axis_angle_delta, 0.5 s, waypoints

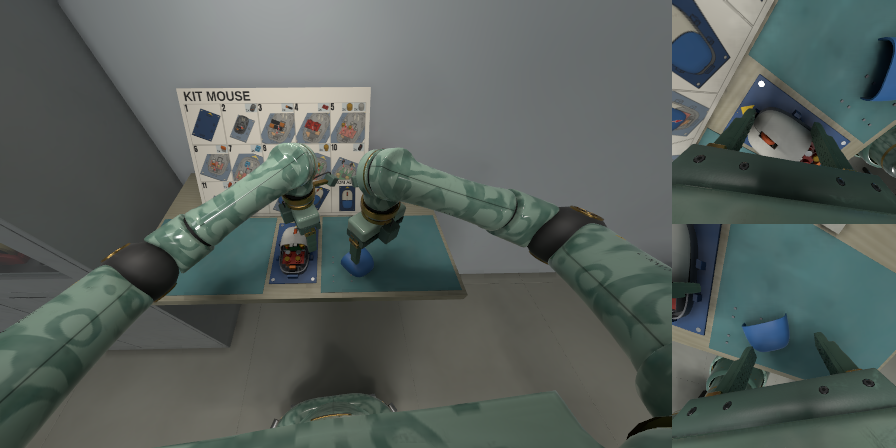R 438 -117 57, 0 0 -100, 52 -85 1, 82. L 512 32 31, 0 0 -100, -95 -33 0, 78. Base. Head -6 51. Camera 166 -8 487, 63 -7 -77, -11 -99 0

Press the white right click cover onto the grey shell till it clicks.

right position: 0.0 0.1 0.0
left position: 0.0 0.1 -1.4; rotation: -0.13 -0.64 0.76 0.7; gripper: 6.9
base: 0.0 0.0 0.0
